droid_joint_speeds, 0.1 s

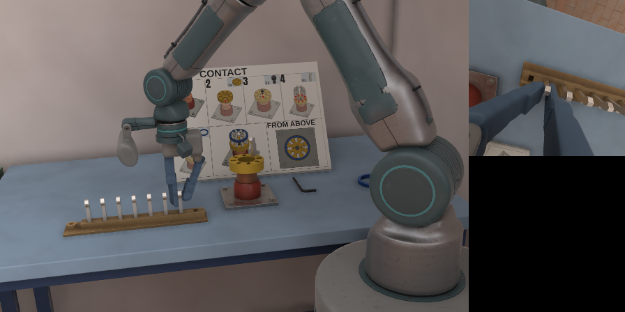R joints -49 24 110 0 46 50, 358 373 45, -1 -1 -100, 2 100 -1, 7. Torso joints 69. Camera -712 408 491, 94 -14 -32, -16 -99 -4

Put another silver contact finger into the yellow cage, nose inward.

[0.00, -0.15, -0.07, 0.00, 0.22, 0.00, 1.00, 0.000]
